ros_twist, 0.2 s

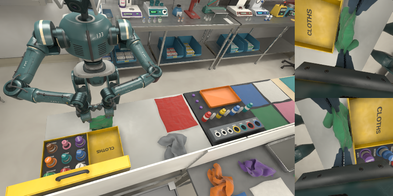R 423 -74 124, -2 7 -100, 100 4 -2, 4. L 420 38 124, 0 -5 -100, -100 -2 0, 3. Base. Camera 945 20 961, -57 28 -77, 29 95 13

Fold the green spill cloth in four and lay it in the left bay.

right_twist: {linear: {x: 0.109, y: 0.006, z: -0.036}, angular: {x: 0.00, y: 0.00, z: 0.00}}
right_gripper: {position: 0.003}
left_twist: {linear: {x: 0.110, y: 0.000, z: -0.036}, angular: {x: 0.00, y: 0.00, z: 0.00}}
left_gripper: {position: 0.001}
cmd_vel: {linear: {x: 0.000, y: 0.000}, angular: {z: 0.00}}
